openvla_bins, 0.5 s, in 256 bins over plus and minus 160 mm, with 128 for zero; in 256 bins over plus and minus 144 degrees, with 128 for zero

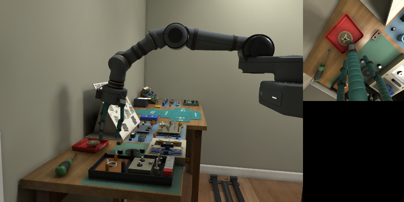R -188 135 1036, -22 95 20, 29 -13 95, 72. Base. Camera 350, 3 -99 -13

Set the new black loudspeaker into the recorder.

209 146 88 120 165 126 144 128 128 128
